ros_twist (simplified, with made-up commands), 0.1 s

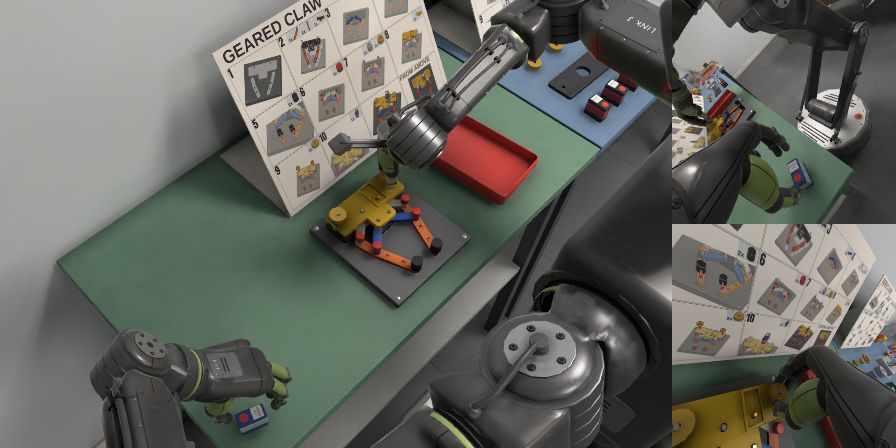R 448 -58 64, 0 0 -100, 74 -67 0, 19, tips 14 28 124, 23 62 125, 6 61 125, -10 42 56, -22 42 51. L 306 363 62, -2 0 -100, 35 94 0, 50, tips 15 -14 124, 24 -79 125, 6 -79 125, -10 -40 66, -21 -39 60. Base. Camera 16 492 915, 40 -40 -82, -70 -71 0

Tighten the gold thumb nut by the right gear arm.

right_twist: {linear: {x: -0.004, y: 0.003, z: -0.005}, angular: {x: -0.02, y: -0.01, z: -1.43}}
right_gripper: {position: 0.004}
right_thumb: {thumb_x: 0.000, thumb_y: 0.000, thumb_z: 0.000}
right_index: {index_x: 0.000, index_y: 0.000, index_z: 0.000}
right_middle: {middle_x: 0.000, middle_y: 0.000, middle_z: 0.000}
right_ring: {ring_x: 0.000, ring_y: 0.000, ring_z: 0.000}
right_little: {little_x: 0.000, little_y: 0.000, little_z: 0.000}
left_twist: {linear: {x: 0.000, y: 0.000, z: 0.000}, angular: {x: 0.00, y: 0.00, z: 0.00}}
left_gripper: {position: 0.050}
left_thumb: {thumb_x: 0.000, thumb_y: 0.000, thumb_z: 0.000}
left_index: {index_x: 0.000, index_y: 0.000, index_z: 0.000}
left_middle: {middle_x: 0.000, middle_y: 0.000, middle_z: 0.000}
left_ring: {ring_x: 0.000, ring_y: 0.000, ring_z: 0.000}
left_little: {little_x: 0.000, little_y: 0.000, little_z: 0.000}
cmd_vel: {linear: {x: 0.000, y: 0.000}, angular: {z: 0.00}}
